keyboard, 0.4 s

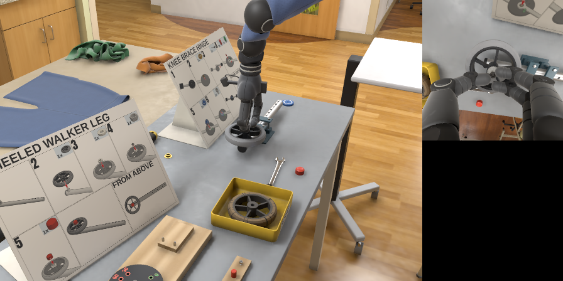R 115 666 1197, 1 100 -1, 32 0 95, 4, tips 0 -15 158, 15 14 160, -15 9 159. Base. Camera 1585, 0 51 86, 100 -1 0

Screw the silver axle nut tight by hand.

> a4 s3 e38 x4 thumb 0 3 -1 index 0 -3 -1 middle 0 -2 0
